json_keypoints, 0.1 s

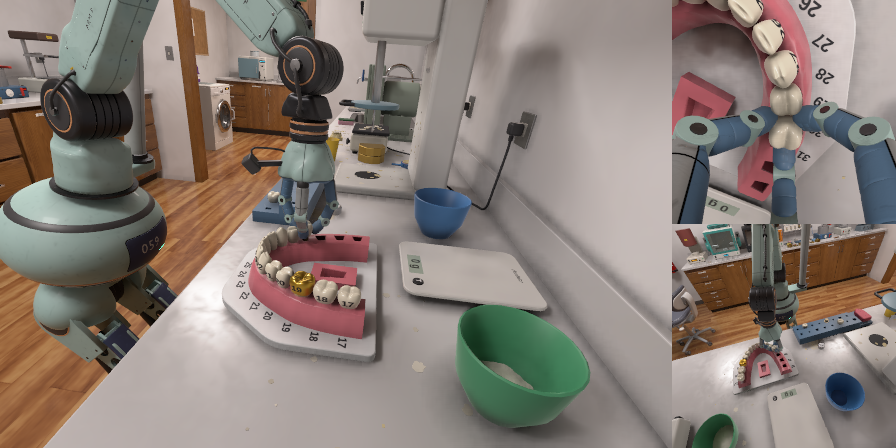R 460 -155 69, -1 -4 -100, -3 100 -4, 16, tips 0 -14 145, 13 8 145, -15 9 145. Base. Camera 557 -659 326, -8 90 -43, 99 12 7
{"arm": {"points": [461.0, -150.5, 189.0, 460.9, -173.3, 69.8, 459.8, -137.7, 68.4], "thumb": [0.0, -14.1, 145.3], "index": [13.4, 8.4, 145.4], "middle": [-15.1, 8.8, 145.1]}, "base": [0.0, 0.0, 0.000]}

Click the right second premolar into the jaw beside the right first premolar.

{"arm": {"points": [460.7, -150.6, 177.9, 460.6, -165.9, 58.5, 460.0, -145.2, 57.6], "thumb": [0.0, 2.8, 136.4], "index": [-9.9, -4.1, 129.7], "middle": [8.3, -4.1, 130.1]}}
